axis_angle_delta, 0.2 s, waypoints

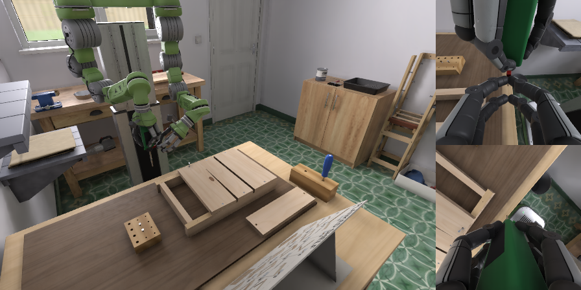R 400 -99 214, -3 -2 -100, -75 -66 3, 18, tips 20 -16 144, 18 18 146, -18 16 145, -18 -17 145. L 405 -47 172, -6 -81 -58, -100 7 0, 0, tips 19 5 147, 18 -7 147, -18 -7 146, -18 7 146. Base. Camera 1263 -319 700, -71 48 -52, 57 82 -1

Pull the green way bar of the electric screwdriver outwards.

right position: 0.1 0.0 0.0; rotation: -0.51 0.73 -0.45 0.4; gripper: 0.4; thumb: -0.2 3.5 -2.4; index: 0.0 -5.3 -4.2; middle: 0.0 -5.1 -4.2; ring: 0.0 5.1 -4.2
left position: -0.1 -1.3 0.0; rotation: -0.25 0.09 0.96 0.3; thumb: 0.0 -3.3 -2.4; index: 0.0 4.5 -3.7; middle: 0.0 4.2 -3.4; ring: 0.0 -4.2 -3.4
base: -0.1 0.0 0.0
